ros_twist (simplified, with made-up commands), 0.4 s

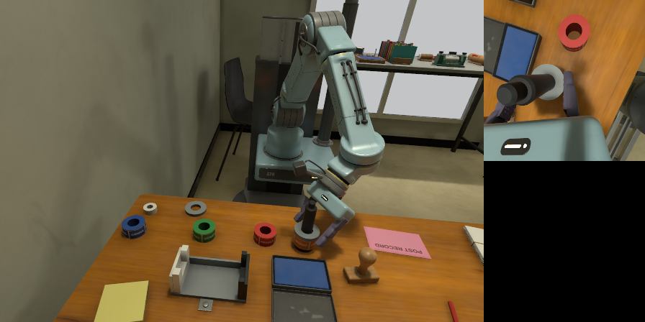R 632 3 54, 32 -57 -76, -87 -50 1, 67. Camera 1126 -105 465, -87 -5 -49, -9 100 5

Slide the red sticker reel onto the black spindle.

twist: {linear: {x: -0.009, y: 0.005, z: 0.019}, angular: {x: 0.00, y: 0.00, z: 0.00}}
gripper: {position: 0.068}
